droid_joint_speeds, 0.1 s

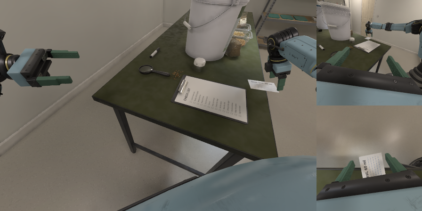R joints 56 70 -50 54 -129 96 103, 352 -743 33, -26 -38 -89, -83 56 1, 90. L joints 51 24 -23 76 -61 87 -68, 506 95 212, -16 -98 -10, -98 17 -10, 110. Torso joints 149. Camera 94 -28 418, 62 -24 -75, -36 -93 0

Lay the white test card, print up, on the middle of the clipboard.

[-0.12, -0.05, -0.01, -0.04, 0.04, -0.10, 0.10, 0.20, 0.00, 0.00, 0.00, 0.00, 0.00, 0.00, 0.00, 0.00, 0.000]
